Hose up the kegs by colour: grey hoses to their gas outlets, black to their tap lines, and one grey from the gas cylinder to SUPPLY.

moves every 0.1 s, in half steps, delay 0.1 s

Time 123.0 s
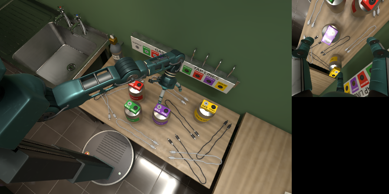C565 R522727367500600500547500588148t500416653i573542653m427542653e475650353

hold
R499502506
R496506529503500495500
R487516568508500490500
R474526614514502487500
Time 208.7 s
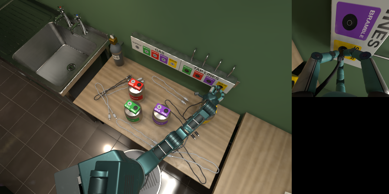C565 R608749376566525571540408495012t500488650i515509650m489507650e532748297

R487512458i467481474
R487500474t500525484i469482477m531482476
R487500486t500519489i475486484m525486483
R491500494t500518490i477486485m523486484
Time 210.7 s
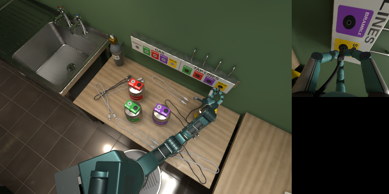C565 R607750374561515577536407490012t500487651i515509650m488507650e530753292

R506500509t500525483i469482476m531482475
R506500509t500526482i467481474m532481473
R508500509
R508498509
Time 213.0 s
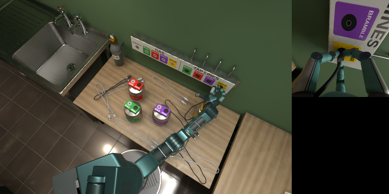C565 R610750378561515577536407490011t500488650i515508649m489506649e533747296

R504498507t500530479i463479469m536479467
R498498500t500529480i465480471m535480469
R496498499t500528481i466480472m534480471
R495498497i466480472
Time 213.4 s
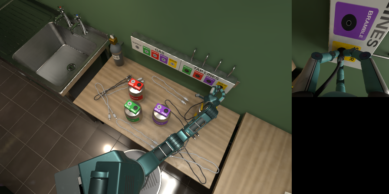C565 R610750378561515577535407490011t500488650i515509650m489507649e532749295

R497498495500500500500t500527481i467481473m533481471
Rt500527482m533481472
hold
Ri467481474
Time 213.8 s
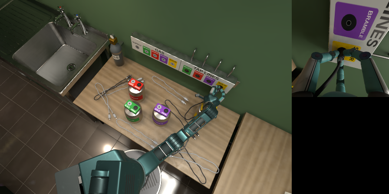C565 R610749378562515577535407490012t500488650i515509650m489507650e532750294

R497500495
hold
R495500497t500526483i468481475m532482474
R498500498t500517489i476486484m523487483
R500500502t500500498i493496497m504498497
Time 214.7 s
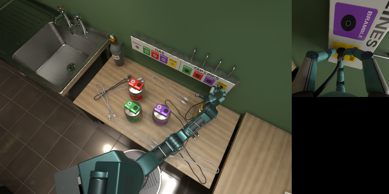C565 R610749378562515577535407490033t500474652i521512652m479512652e532749295

R493498487t500495501m499501501
R485496479i499500500
R480492471t500501500
R476484470
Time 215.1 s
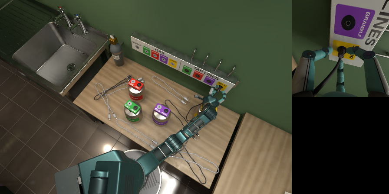C565 R608749375562515577535407490042t500468653i524514652m476514653e531751293

R469472470t500503500
R465458470
R472444473t500503500
R483434477
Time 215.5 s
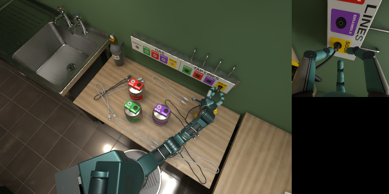C565 R601742369562515577535407490040t500471653i524514652m476514653e529755291

R495422476
R499416478
R502424481
R501444485
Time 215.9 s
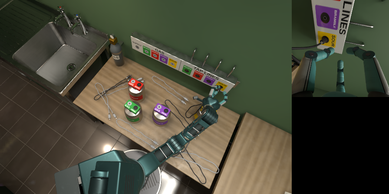C565 R600726364562515577535407490039t500472653i524514652m476514653e533750292

R500470492
hold
hold
hold
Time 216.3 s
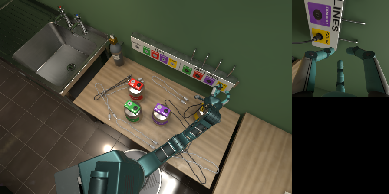C565 R600721363562515577535407490039t500472653i524514652m476514653e536746293

hold
hold
hold
hold
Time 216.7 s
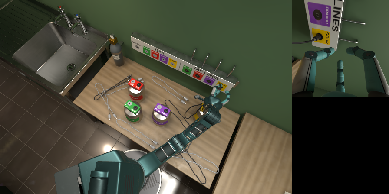C565 R600721363561515577535407490039t500472653i524514652m476514653e536746293

hold
hold
hold
hold
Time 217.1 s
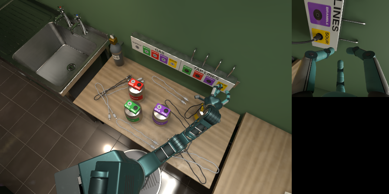C565 R600721363561515577535407490039t500472653i524514652m476514653e536746293

hold
R500498500
R500488500e500488500
R500472500e500472500
R500456500e500456502
R498446500e502448502
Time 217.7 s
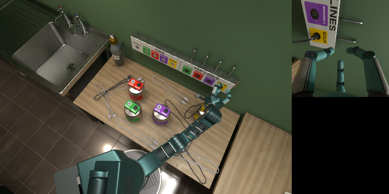C565 R600717363561515577535407490039t500472653i524514652m476514653e536744293

R500442500e505446503
R500452500e502452502
R500462500e500460498
R500472500e495466497
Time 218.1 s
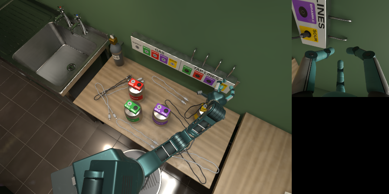C565 R600707363561515577535407490039t500472653i524514652m476514653e536733293

R500484500e495480497
hold
hold
hold
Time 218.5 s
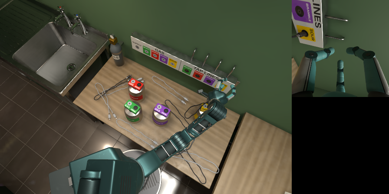C565 R600704363561515577535407490039t500472653i524514652m476514653e536729292

hold
B499500501
B495500508
B486500521
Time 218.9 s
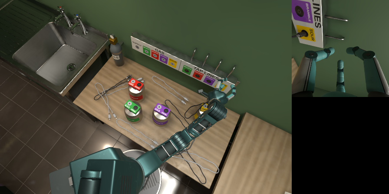C565 R600704363561515577535407490039t500472653i524514652m476514653e536729293

R496498501 B476499537
R490496500 B466498551
R486494501 B459498562
B453497569
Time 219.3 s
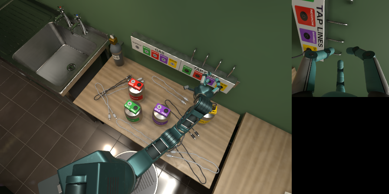C565 R576704375552515584536407494039t500472653i524514652m476514653e523729296

R496496499 B450497575
B448496578
B449496575
B452497571
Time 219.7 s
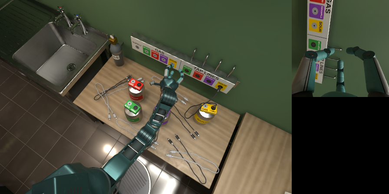C565 R526704388533515593537407502039t500472653i524514652m476514653e493729300

B458497561
R506502499 B466498551
B475499537
R511504502 B484499521
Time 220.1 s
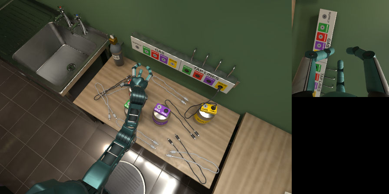C565 R485703390517515597535407508039t500472653i524514652m476514653e465729298

B495499510
R509502502 B506500508
B518500515
B529500526
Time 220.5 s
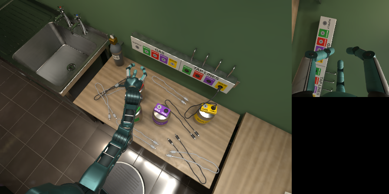C565 R480703391514515598535407509039t500472653i524514652m476514653e461729297

R500504508 B540501536
B549502546
B557502553
R499502504 B563503556
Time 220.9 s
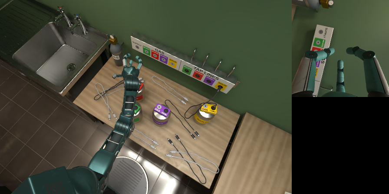C565 R472703410503515599534407513039t500472653i524514652m476514653e462729313

B568504560
R498502502 B570504563
B571504562
B570504561
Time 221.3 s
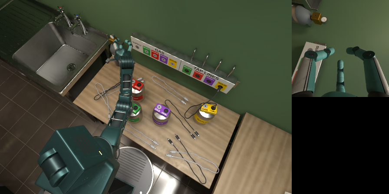C565 R454704440487515598532407519039t500472653i524514652m476514653e461729341

B566504558
B561503553
B554503547
B547502540
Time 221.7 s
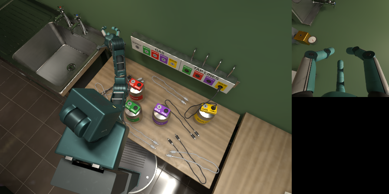C565 R432704466471515594528407524039t500472653i524514652m476514653e455729369

B537502532
R501496496 B526501521
R503496493 B515501512
R505494493
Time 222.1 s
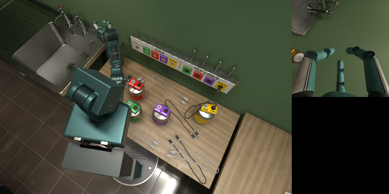C565 R419704478463516591526407526039t500472653i524514652m476514653e449729387

hold
hold
R500500498
hold
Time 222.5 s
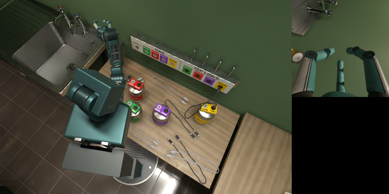C565 R420703477463515592526407526039t500472653i524514652m476514653e449729387

hold
hold
hold
R513516491495508505500t500498500i502501501m499501500 B500500500
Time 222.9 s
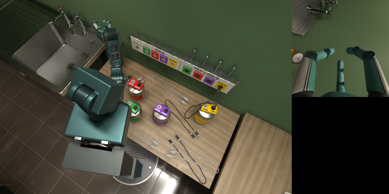C565 R420704477463515592526407526039t500472653i524514652m476514653e449729387

R526540488486518513500i502501501
R543566483477530519500i501501500
R556582476472540522500
R565594470466546525500
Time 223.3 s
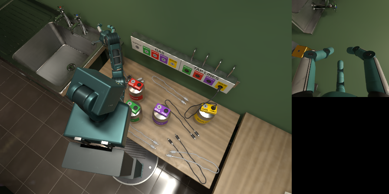C565 R426713475475523594539413531042t500471653i525514653m475515653e450733383

R569596467464550526500
R568596465462548526500
R570596465462544526500
R572598463461542527500
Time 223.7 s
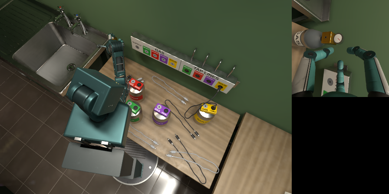C565 R441734468500544590565431534042t500470653i525514653m475515653e453742376

R574596462461544527500
R573592458459548527500
R573590456456552525500
R572590454454554524500
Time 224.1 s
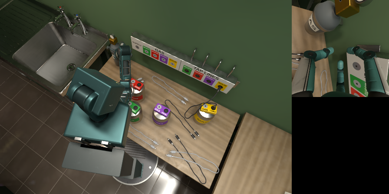C565 R457754459516569570585455525042t500470653i525514653m475515653e458746372

R572588453454554524500
R575584446454550526500
R576582442457544529500
R577578435460536533500
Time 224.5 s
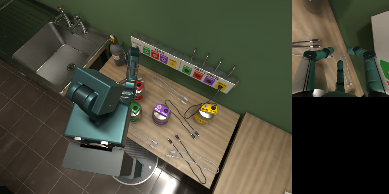C565 R474775446520592532598479500042t500470653i525514653m475515653e467747370

R578576431465530536500
R583568428471530539500
R587560425476532540500
R592546422483534534500
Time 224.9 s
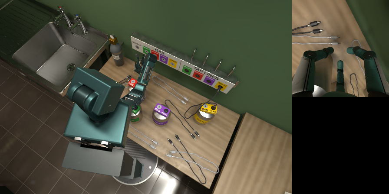C565 R488788433501599510599500483042t500470653i525514653m475515653e477747367

R598536423486536523500
R603526424487540509500
R604518430487542499500
R607514433485546487500
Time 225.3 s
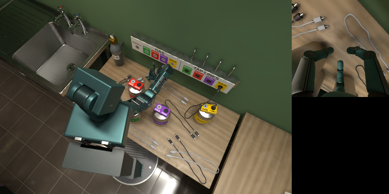C565 R508795417489599502590511457042t500470653i525514653m475515653e488748358

R608514437481552479500
R604516442480560473500
R601516446479566470500
R595518456483568469500
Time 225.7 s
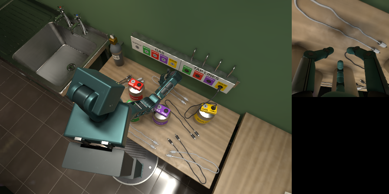C565 R530798404501600491566493426042t500470653i525514653m475515653e494750352

R589518465485568468500
R584520472491568465500
R580518482497566464500
R573520489501558465500
